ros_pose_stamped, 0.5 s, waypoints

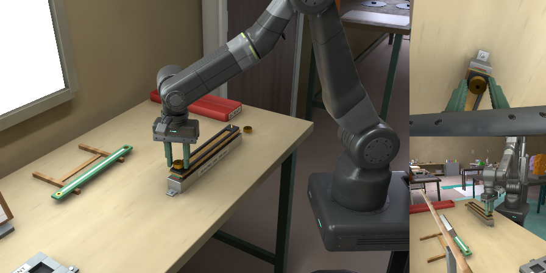R 549 -1 81, 0 0 -100, 98 -19 0, 34. Base. Camera 458 975 705, 2 -87 -49, -100 0 -3
pose: {position: {x: 0.5486, y: -0.0013, z: 0.0807}, orientation: {x: 0.772, y: 0.636, z: 0.000, w: 0.001}}
gripper: {position: 0.0341}
base: {forward: 0.0000, left: 0.0000, turn_left: 0.000}

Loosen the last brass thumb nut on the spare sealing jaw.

pose: {position: {x: 0.5476, y: -0.0015, z: 0.0802}, orientation: {x: 0.937, y: 0.348, z: -0.001, w: 0.000}}
gripper: {position: 0.0017}
